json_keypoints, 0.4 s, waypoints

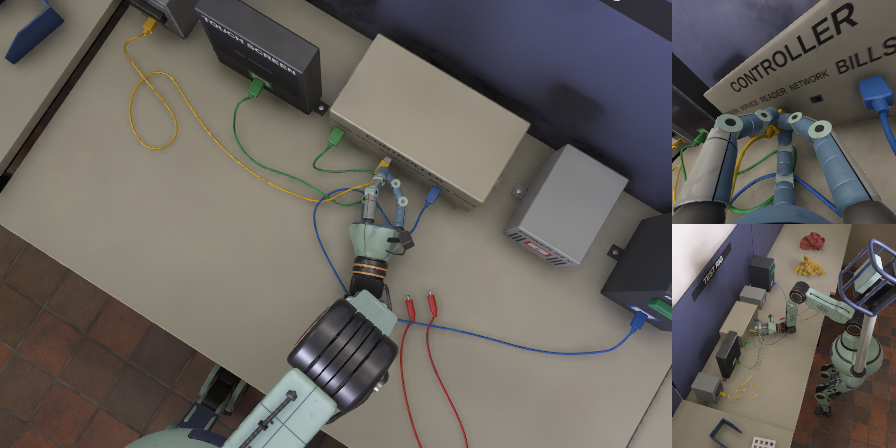R 619 23 50, 93 37 -3, 15 -45 -88, 3, tips 0 -15 146, 0 0 144, -11 8 145. Base. Camera 391 -10 1184, 10 6 -99, 54 -84 0
{"arm": {"points": [507.7, -20.8, 54.0, 617.4, 28.7, 60.7, 620.9, 18.2, 40.1], "thumb": [0.0, -14.9, 146.2], "index": [-0.2, -0.4, 144.2], "middle": [-11.2, 7.9, 145.5]}, "base": [0.0, 0.0, 0.000]}

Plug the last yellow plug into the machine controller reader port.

{"arm": {"points": [512.6, -21.0, 53.0, 622.2, 28.5, 58.6, 625.2, 19.9, 40.8], "thumb": [0.0, -1.5, 139.8], "index": [-13.7, -8.1, 134.4], "middle": [3.9, -2.9, 135.5]}, "base": [0.1, 0.0, 0.000]}
